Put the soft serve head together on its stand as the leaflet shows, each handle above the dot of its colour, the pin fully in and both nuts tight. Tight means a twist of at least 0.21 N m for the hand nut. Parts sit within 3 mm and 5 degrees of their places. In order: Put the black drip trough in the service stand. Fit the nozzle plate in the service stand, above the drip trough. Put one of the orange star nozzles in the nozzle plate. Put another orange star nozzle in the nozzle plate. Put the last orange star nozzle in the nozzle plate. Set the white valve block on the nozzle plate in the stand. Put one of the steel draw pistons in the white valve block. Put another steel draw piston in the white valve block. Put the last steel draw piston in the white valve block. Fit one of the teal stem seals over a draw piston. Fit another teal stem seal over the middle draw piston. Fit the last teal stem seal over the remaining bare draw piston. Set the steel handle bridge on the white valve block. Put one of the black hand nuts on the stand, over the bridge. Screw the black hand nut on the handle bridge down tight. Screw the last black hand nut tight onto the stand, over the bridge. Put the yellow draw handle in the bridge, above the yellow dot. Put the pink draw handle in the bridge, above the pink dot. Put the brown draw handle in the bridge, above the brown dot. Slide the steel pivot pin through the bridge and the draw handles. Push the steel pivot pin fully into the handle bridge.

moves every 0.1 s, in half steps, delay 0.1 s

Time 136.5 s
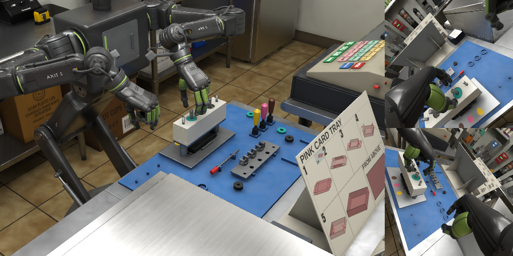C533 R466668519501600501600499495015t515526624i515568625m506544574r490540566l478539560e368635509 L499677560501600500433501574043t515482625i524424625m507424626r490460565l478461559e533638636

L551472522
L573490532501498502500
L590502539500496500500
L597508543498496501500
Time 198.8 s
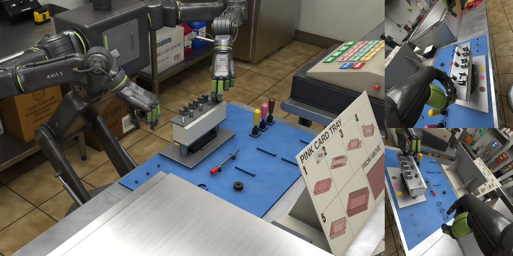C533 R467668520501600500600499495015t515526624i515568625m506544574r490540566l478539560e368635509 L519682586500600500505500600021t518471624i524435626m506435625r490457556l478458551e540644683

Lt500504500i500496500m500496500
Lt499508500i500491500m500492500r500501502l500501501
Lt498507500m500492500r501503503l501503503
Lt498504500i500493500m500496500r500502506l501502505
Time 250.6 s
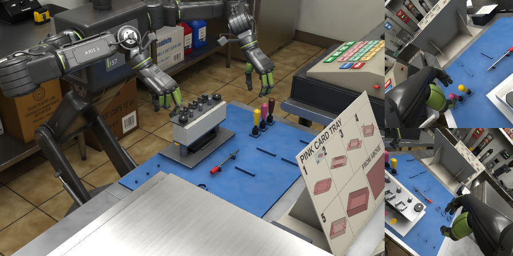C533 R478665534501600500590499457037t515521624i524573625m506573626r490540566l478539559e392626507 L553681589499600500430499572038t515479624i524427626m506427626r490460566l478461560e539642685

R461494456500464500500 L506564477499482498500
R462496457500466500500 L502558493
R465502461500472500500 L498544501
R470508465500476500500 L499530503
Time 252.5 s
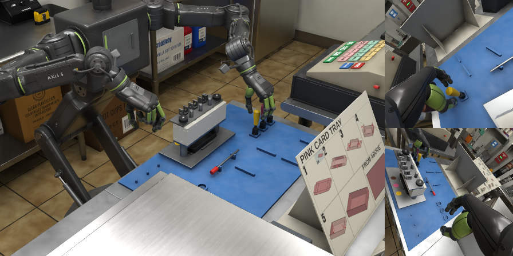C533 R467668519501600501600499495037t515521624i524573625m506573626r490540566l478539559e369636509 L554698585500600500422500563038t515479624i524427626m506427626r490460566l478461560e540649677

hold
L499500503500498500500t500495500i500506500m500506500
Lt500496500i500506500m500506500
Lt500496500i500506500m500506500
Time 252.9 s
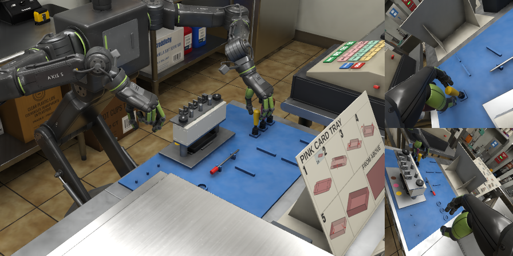C533 R467668519501600501600499495037t515521624i524573625m506573626r490540566l478539559e369636509 L553699585500600500421500562027t515474624i524433626m506432626r490460566l478461560e540650678

Lt500496500i500506500m500506500
Lt500496500i500506500m500506500
Lt500499499i500502499m500501499
Lt501493498i499503499m500503498r500500499l500500499
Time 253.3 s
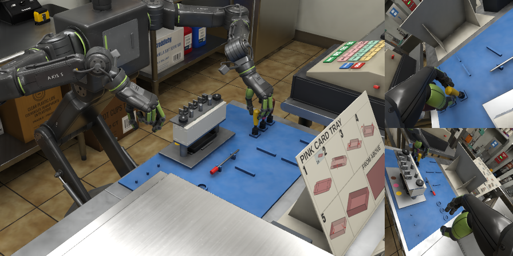C533 R467668519501600501600499495037t515521624i524573625m506573626r490540566l478539559e369636509 L553699585500600500421500562019t515472625i524439626m506438626r490460566l478461560e540650678

Lt501487496i499504498m500505497r500500497l501500497
Lt502484496i499506498m500507497
Lt501486496i499507497r500500497l501499497
L501494502t501486496r500500497
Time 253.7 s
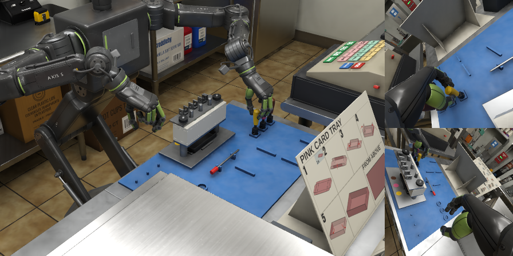C533 R467668519501600501600499495037t515521624i524573625m506573626r490540566l478539559e369636509 L553699585500600500421500562017t515470624i524439625m507439625r490460564l479461557e540650678

L501480502i499507498m499507497r500500497l500500498
L498464501r500500497l500500498
L494440500498500501500
R499498503 L487422500496500501500r500499497l500499498
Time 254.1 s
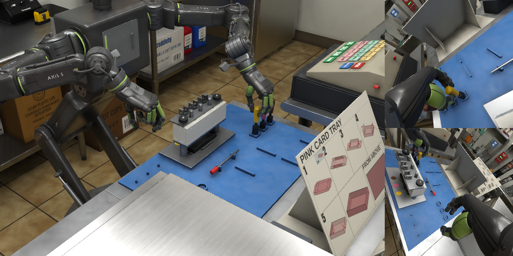C533 R467668519501600501600499495037t515521624i524573625m506573626r490540566l478539559e369636509 L554695585500600500421500562016t515470624i524440625m506439625r490460560l479460554e540648677

Re502500499 L474408496494500502500e500458494
L457406490495500504500
L441412485495500504500r499499499l500499498
L429422480495500504500
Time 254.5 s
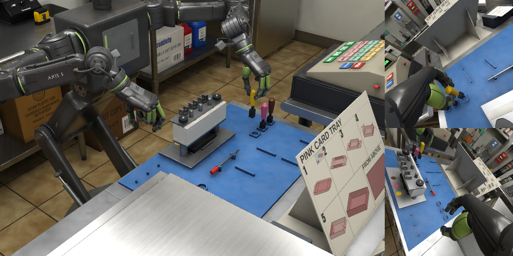C533 R467668520501600501600499495037t515521624i524573625m506573626r490540566l478539559e369636509 L548677584498600496421501562016t515470624i524440625m506439625r490459557l479459552e540640676

L420434479493500504500
L413442477493500504500r500499499
L409450476492500502500e493464452
L406458475492502502500e490464449
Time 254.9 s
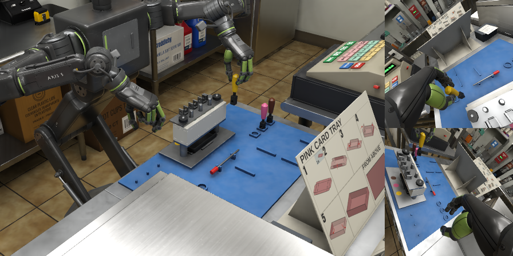C533 R467668519501600501600499495037t515521624i524573625m506573626r490540566l478539559e369636509 L531662578496600491421502561016t515470624i524440625m506439625r490458557l478458551e540633668

L404466473493502504500e486466442
L404470473493500504500e484474436
L409476476495500504500e479474433
L418486479495500504500
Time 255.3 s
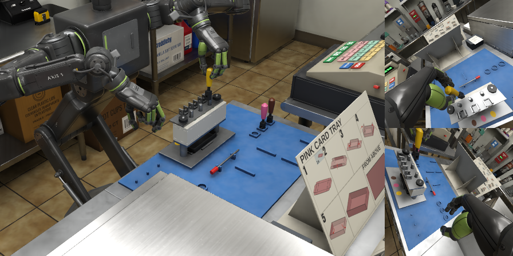C533 R467668519501600501600499495037t515521624i524573625m506573626r490540566l478539559e369636509 L510654572494599485421504562016t515470624i524440625m506439625r490458556l478458551e537626655

L437502486
L457516490
L478522496498500501500
L492522500
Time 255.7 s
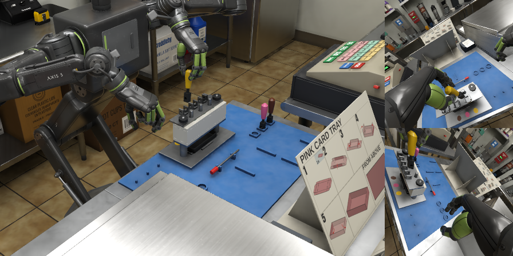C533 R467668519501600501600499495037t515521624i524573625m506573626r490540566l478539559e369636509 L496655568492598483421504561016t515470624i524440625m506439625r490458556l478458551e533623644

hold
L499502503
hold
hold
hold
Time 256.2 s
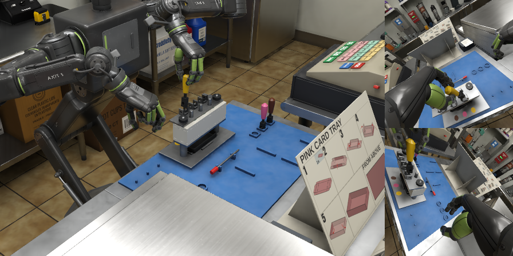C533 R467668519501600501600499495037t515521624i524573625m506573626r490540566l478539559e369636509 L495658567492598483421505561016t515470624i524440625m506439625r490458556l478458551e533625643

hold
L502498506
L504498507
hold
hold
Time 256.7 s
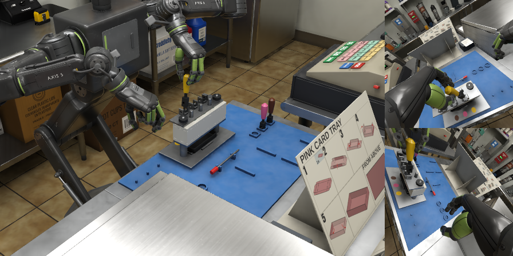C533 R467668519501600501600499495037t515521624i524573625m506573626r490540566l478539559e369636509 L495658568492598483421505561016t515470624i524440625m506439625r490458556l478458551e534625644

hold
L498500501499500503500
L499502498500500508500
L501504497500500508500
L500504500i498508497
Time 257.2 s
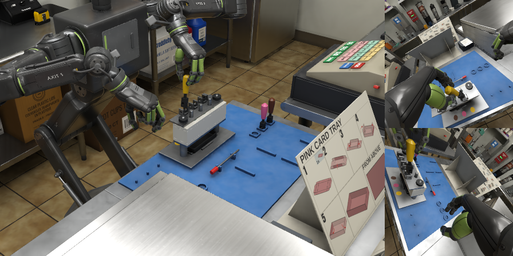C533 R467668519501600501600499495037t515521624i524573625m506573626r490540566l478539559e369636509 L495658567489598483421502561016t515470624i524440625m506439625r490458556l478458551e534626644

L501502504
L502500506
L502500508
L502500508t501491498i499505499m500504499r500499499
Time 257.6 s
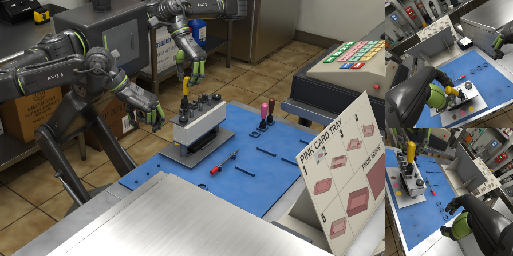C533 R467668519501600501600499495037t515521624i524573625m506573626r490540566l478539559e369636509 L495659567488598483421501561016t515470624i524440625m506439625r490458556l478458551e534627644

L502500506502500499500
L498502501503500497500
L495504497505500496500i499506498m500505498
L494502495506500494500
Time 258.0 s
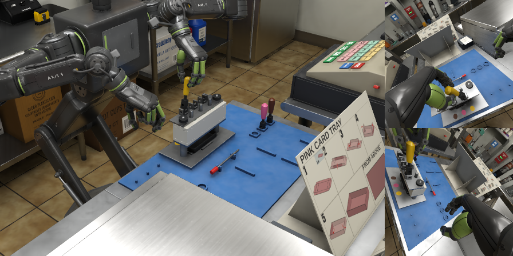C533 R467668519501600501600499495037t515521624i524573625m506573626r490540566l478539559e369636509 L495660567489598484421501561017t515471624i524439626m506438626r490457556l478458551e534627644

L492502494508500493500
L492504494508500493500
L494504494508500493500
L494504495508500493500
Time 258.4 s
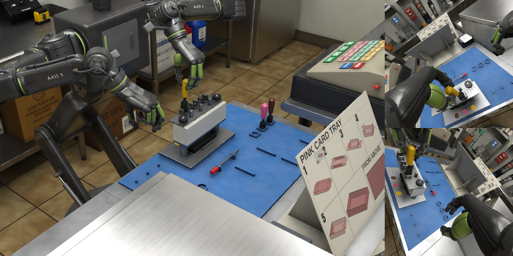C533 R467668519501600501600499495037t515521624i524573625m506573626r490540566l478539559e369636509 L494661566493599490421501561017t515471624i524440625m506439625r490457555l478458551e532625639

L492504496506500494500e486484481
L492506496506500494500
L495506497505500496500e488482489
L496510501503500497500t502489497e492482496
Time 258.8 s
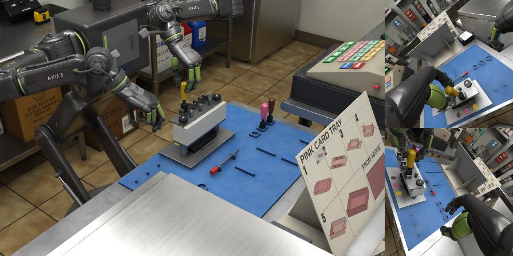C533 R467668519501600501600499495037t515521624i524573625m506573626r490540566l478539559e369636509 L493663564498600496421501562017t515471624i524440625m506439625r490457555l478458551e529623635

L501498504500500500500t502487497i499506498m500505498e499502498
L503494503t501486496m500506498e501510497
hold
hold
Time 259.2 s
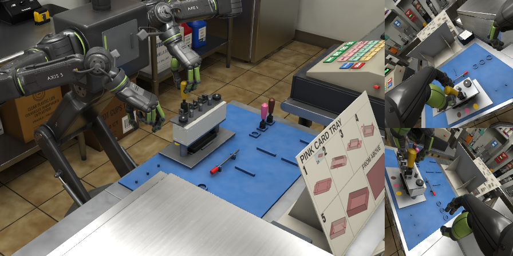C533 R467668519501600501600499495037t515521624i524573625m506573626r490540566l478539559e369636509 L493663564499600497421501561015t515470624i524441625m506439625r490457555l478458550e529622635

hold
hold
hold
hold
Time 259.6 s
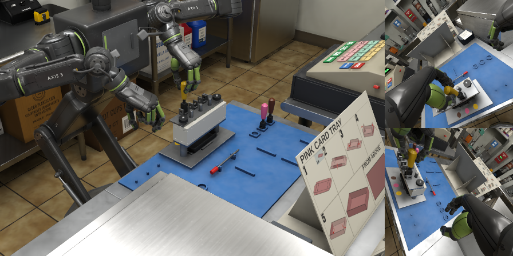C533 R467668519501600501600499495037t515521624i524573625m506573626r490540566l478539559e369636509 L493663564499600497421501561015t515470624i524441625m506439625r490457555l478458551e528622635

hold
L501496502502500499500
L497494499505500496500e489480493
L497498499e485474492
L498504501501500497500e491482499
L499506504e496492499
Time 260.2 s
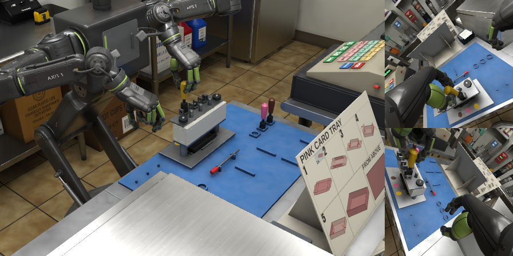C533 R467668519501600501600499495037t515521624i524573625m506573626r490540566l478539559e369636509 L493663563500600499421501561015t515470624i524441625m506439625r490457555l478458550e527618634

L500508506
L499510504
L499510504i499506498m500507497
hold
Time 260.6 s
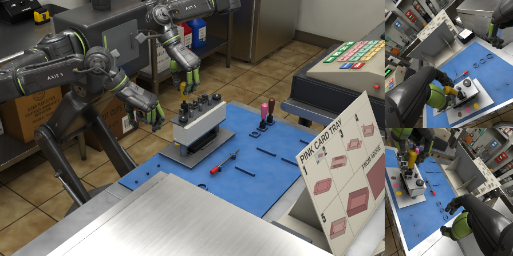C533 R467668519501600501600499495037t515521624i524573625m506573626r490540566l478539559e369636509 L493665564501600499421501561014t515469624i524441625m506439625r490457555l478458551e527618634

hold
hold
L501498502503498501500
L500496500506496500500
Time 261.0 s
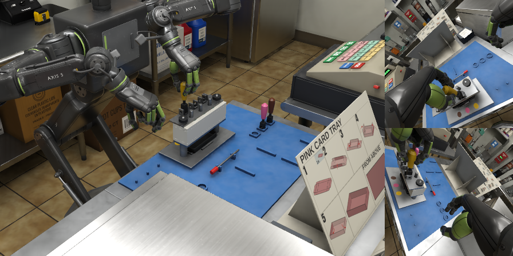C533 R467668519501600501600499495037t515521624i524573625m506573626r490540566l478539559e369636509 L493665564501600499421501562013t516469624i524442625m507439625r490457555l478458550e527618634

L497500499
L498504501
L499508504
L500510506
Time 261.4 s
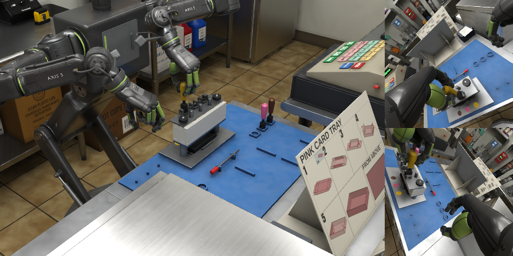C533 R467668519501600501600499495037t515521624i524573625m506573626r490540566l478539559e369636509 L492665563501600502420499560013t515469624i524442625m507439625r490457555l478458551e526618632

L501496502
L502490499
hold
hold
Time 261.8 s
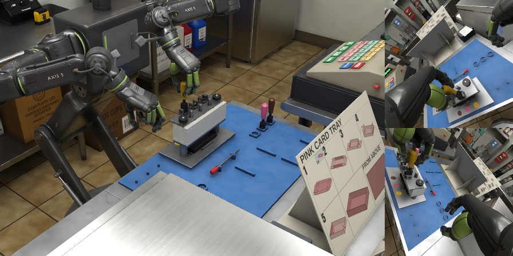C533 R467668519501600501600499495037t515521624i524573625m506573626r490540566l478539559e369636509 L493665563501600502420499560013t515468624i524442624m507439625r490457555l478458550e526618632

hold
hold
hold
L501498504t499489497i499504499
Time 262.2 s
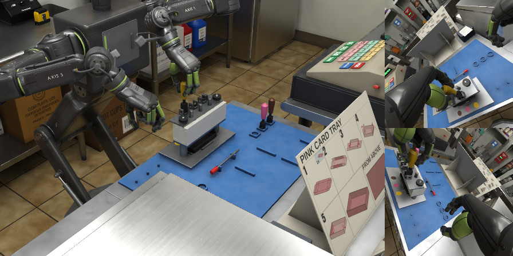C533 R467668519501600501600499495037t515521624i524573625m506573626r490540566l478539559e369636509 L493665563501600502420499560013t515468624i524442625m507439625r490457555l478458550e526618632

L501496504500498500500
hold
L499500503
L499506504
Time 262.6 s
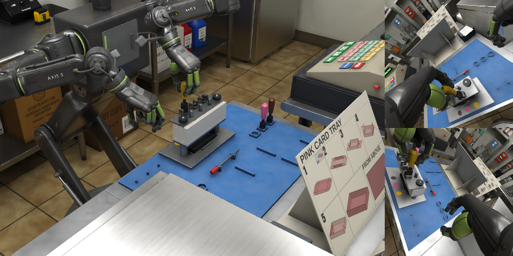C533 R467668519501600501600499495037t515521624i524573625m506573626r490540566l478539559e369636509 L493665563501600503420499559013t515468624i524442625m507439625r490457555l478458551e526618632

L499508504
L499508504
L497510505500498500500
L497510505
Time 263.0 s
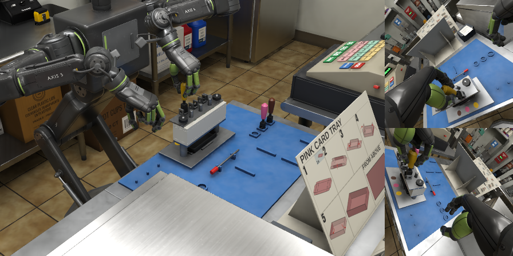C533 R467668519501600501600499495037t515521624i524573625m506573626r490540566l478539559e369636509 L493666563501600502420499560013t515468624i524443625m507439625r490457555l478458550e526618632

L499508504500500500500
hold
hold
L501502502503500501500t502488497i499503499
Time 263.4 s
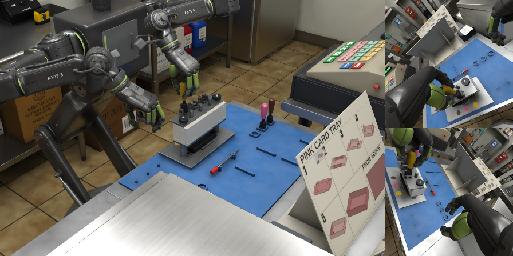C533 R467668519501600501600499495037t515521624i524573625m506573626r490540566l478539559e369636509 L492667563501600502419500559012t514468624i523443625m507440625r490457555l478458550e526619632

L503500501
L503502501503498503500
L503506501503498501500
L499510503
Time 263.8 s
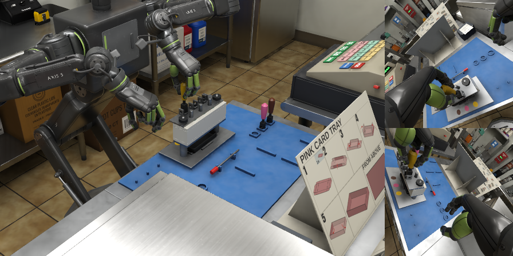C533 R467668519501600501600499495037t515521624i524573625m506573626r490540566l478539559e369636509 L493667563499600504419497558012t515468624i523443625m507439625r490457555l478458550e526619632

L497514505
L497510505
L497504505
hold
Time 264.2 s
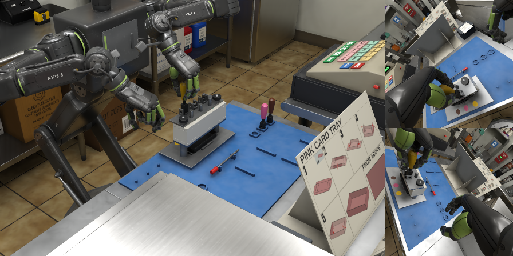C533 R467668519501600501600499495037t515521624i524573625m506573626r490540566l478539559e369636509 L492669563500600504419498558011t515467624i523443625m507440624r490457555l478458551e526620631

hold
hold
L499500503503500501500
L498498501505498503500t499490497
hold
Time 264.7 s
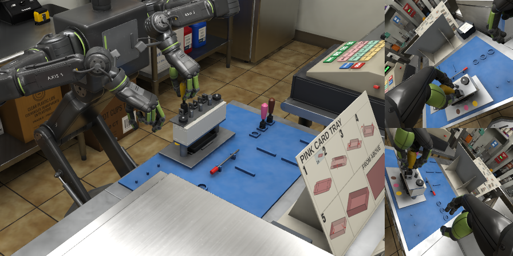C533 R467668519501600501600499495037t515521624i524573625m506573626r490540566l478539559e369636509 L492669563500600505419497558011t515467624i523443625m507440624r490457555l478458550e526620631

L497498503
L495500506
L497502505
L499504503
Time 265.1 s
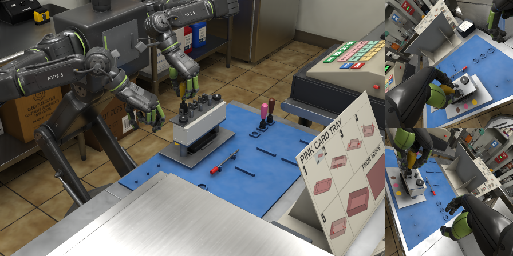C533 R467668519501600501600499495037t515521624i524573625m506573626r490540566l478539559e369636509 L492669563499600506418496557011t515467624i523443625m507440625r490457555l478458550e525620630

L501504502
L499504503
L499504503
L499502503
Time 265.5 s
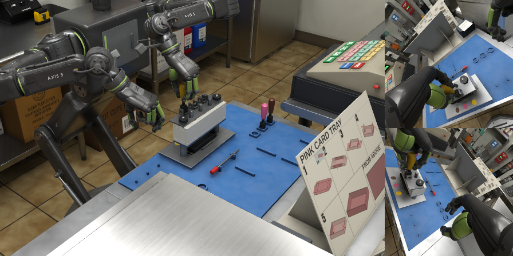C533 R467668519501600501600499495037t515521624i524573625m506573626r490540566l478539559e369636509 L492670563499600506418496557011t515467624i523443625m507440625r490457555l478458550e525620630

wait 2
Lt500495498i500502499m500503499
Lt500501500i500501500m500501500
Lt500502500i500498500m500498500
Lt500504500i500495500m500495500
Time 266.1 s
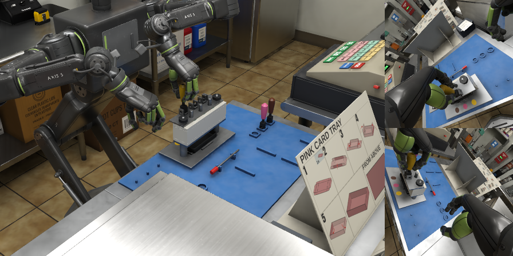C533 R467668519501600501600499495037t515521624i524573625m506573626r490540566l478539559e369636509 L492671563499600506418496557012t515468624i523443625m507440625r490457555l478458551e525621630

Lt500510500i501486500m500489500r500501502l500501501
Li500488500m500490500r500504503l501502505
Li500492501r500501505l500501504
Lr500501504l500501503
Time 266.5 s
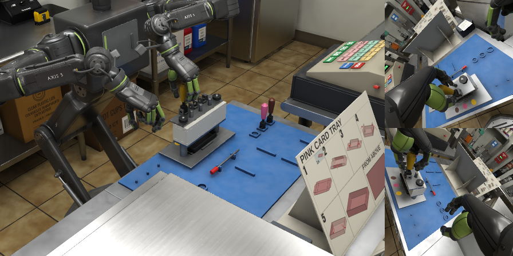C533 R467668519501600501600499495037t515521624i524573625m506573626r490540566l478539559e369636509 L492671563499600506418495558032t515477624i524431625m507430625r490459557l478460552e525621630

L501490504r500499505l500501504
L501476504t500500501m500500501l501501504
L499456503r500500503l501500503e489464505
L499440503r500500502e481442512
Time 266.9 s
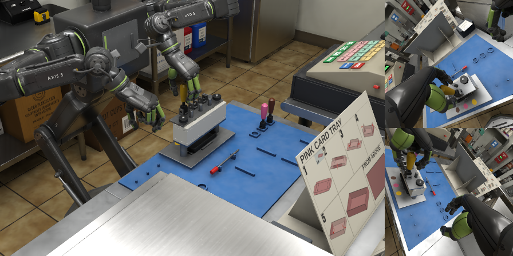C533 R467668519501600501600499495037t515521624i524573625m506573626r490540566l478539559e369636509 L492669563499600506418495558036t515479624i524428626m507427625r490459563l478461558e525620630

L501438504t500501500i500499500m500499500l500500501e483450514
L509448508r500501501
L525466513i500499500r500501501
L547488523
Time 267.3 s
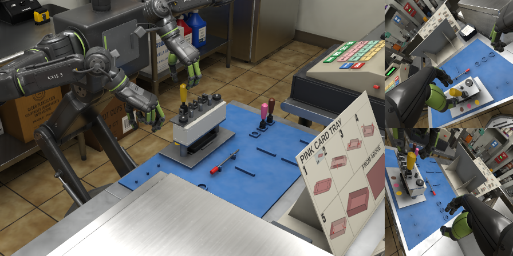C533 R466668519501600501600499495037t515521624i524573625m506573626r490540566l478539559e369636509 L492657564499600506418496558037t515480625i524428626m507427626r490459565l479461559e523610634

L565506534
L580522540497500499500
L586530542497502499500
L587534544498502501500e536532577
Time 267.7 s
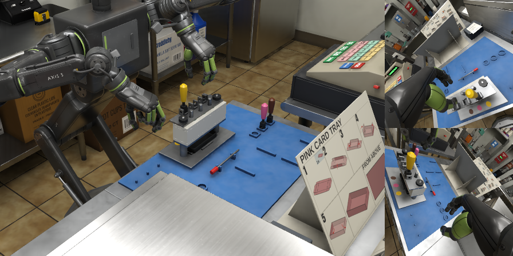C533 R467668519501600501600499495037t515521624i524573625m506573626r490540566l478539559e369636509 L506658570499600505418496558038t515480625i524427626m507426626r490460566l478461559e530614645

L587534544497502499500
L587534544497502499500
L587536544
L589536544496502499500
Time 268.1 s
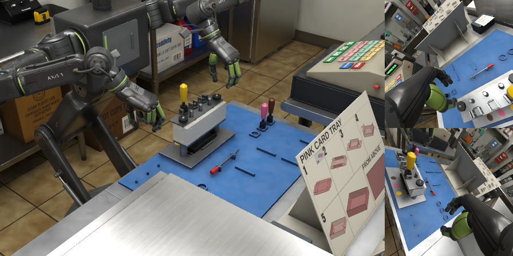C533 R467668519501600501600499495037t515521624i524573625m506573626r490540566l478539559e369636509 L525666579499600504419497559038t515480625i524427626m507426626r490460566l478461559e537622662

L589536544
L587538544e504530566
L584542541497500499500
L581548538497502499500
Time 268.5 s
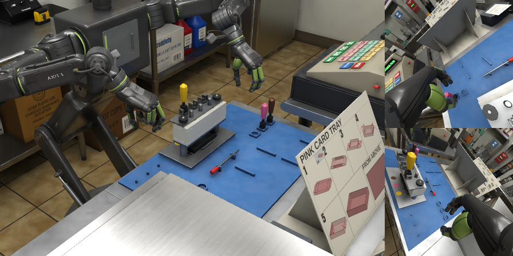C533 R467668519501600501600499495037t515521624i524573625m506573626r490540566l478539559e369636509 L545674588499600502420498560038t515480625i524427626m507426626r490460566l478461559e539630677

L569558533497502499500
L552564526
L531564518
L511558509
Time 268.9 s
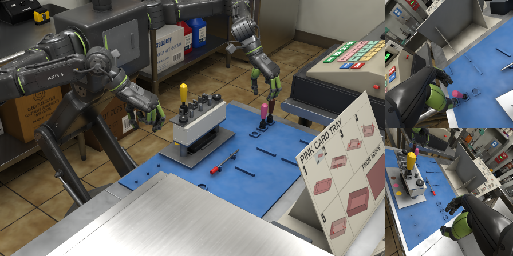C533 R467668520501600501600499495037t515521624i524573625m506573626r490540566l478539559e369636509 L560687594499600501421499561038t515480625i524427626m507426626r490460566l478461559e539638686

L501546502e501512502
L498532501498500501500
L498516501
L499506503
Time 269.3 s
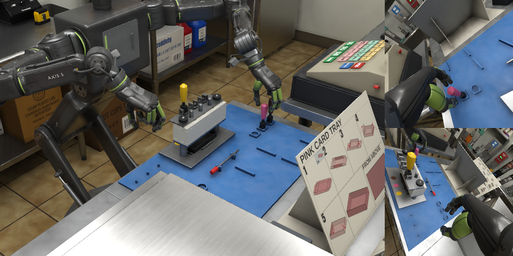C533 R467668519501600501600499495037t515521624i524573625m506573626r490540566l478539559e369636509 L561698595499600500421499561038t515480625i524427626m507426626r490460566l478461559e539641687

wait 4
L498498501
hold
L498496501
L498496501
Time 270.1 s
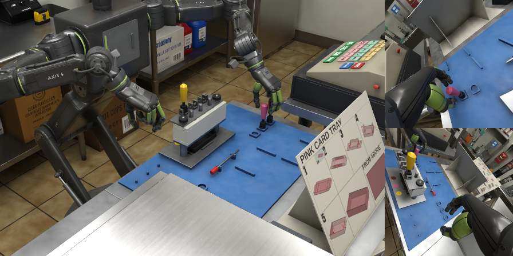C533 R467668519501600501600499495037t515521624i524573625m506573626r490540566l478539559e369636509 L561699595499600500421499561038t515480625i524427626m507426626r490460566l478461559e539642687

hold
hold
L499502503499502498500
L501506502t500494500i500506500m500506500
hold
